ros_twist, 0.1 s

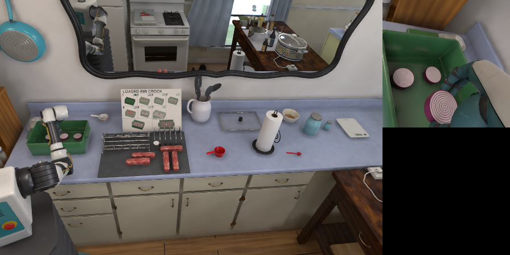R 600 -231 153, 1 0 -100, 89 46 1, 47, tips 16 15 125, 24 76 125, 6 77 125, -10 43 56, -22 42 51. Base. Camera -809 -356 1312, 64 -38 -66, -45 -89 7

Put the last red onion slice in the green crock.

twist: {linear: {x: 0.000, y: 0.008, z: 0.000}, angular: {x: 0.00, y: 0.00, z: 0.00}}
gripper: {position: 0.032}
thumb: {thumb_x: -0.015, thumb_y: -0.010, thumb_z: 0.001}
index: {index_x: 0.000, index_y: 0.000, index_z: 0.000}
middle: {middle_x: 0.011, middle_y: 0.010, middle_z: 0.000}
ring: {ring_x: 0.000, ring_y: 0.000, ring_z: 0.000}
little: {little_x: 0.000, little_y: 0.000, little_z: 0.000}
cmd_vel: {linear: {x: 0.000, y: 0.000}, angular: {z: 0.00}}
